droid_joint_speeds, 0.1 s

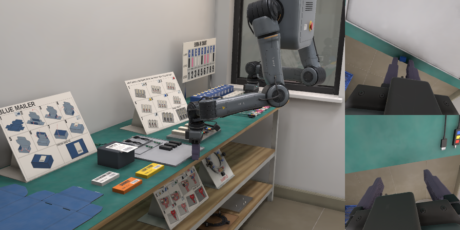R joints -29 -10 16 125 -10 -95 -9, 250 -300 911, 0 0 -100, 0 -100 0, 94. L joints -18 -1 35 100 -61 -79 45, 255 386 818, 0 0 -100, 30 -95 0, 22. Torso joints 587. Base. Camera -551 2058 1476, 47 -85 -25, -87 -49 1

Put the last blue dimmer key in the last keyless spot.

[0.00, 0.00, 0.00, 0.00, 0.00, 0.00, 0.00, 0.00, 0.00, 0.00, 0.00, 0.00, 0.00, 0.00, 0.00, 0.90, 0.000, 0.000, 0.000, 0.00]
